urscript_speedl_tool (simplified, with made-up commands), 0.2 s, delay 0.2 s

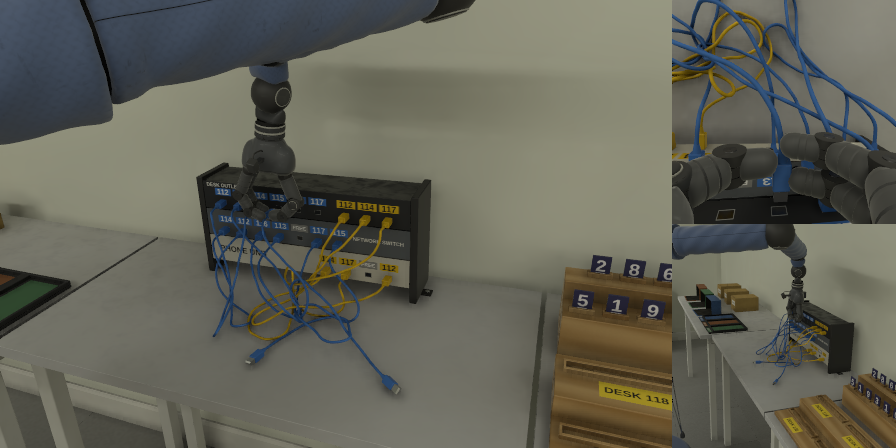R -162 441 1081, -13 99 7, -92 -14 37, 4, tips 0 -17 159, 15 6 160, -15 14 161. Base. Camera 624, -1 39 92, 100 4 0

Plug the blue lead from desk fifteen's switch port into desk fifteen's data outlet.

speedl(in_tool([-0.012, 0.001, 0.004, 0.00, 0.00, 0.00]), a=5)
rq_move(255)
set_thumb([0.000, 0.000, 0.000])
set_index([0.000, 0.000, 0.000])
set_middle([0.000, 0.000, 0.000])
set_base([0.000, 0.000, 0.00])
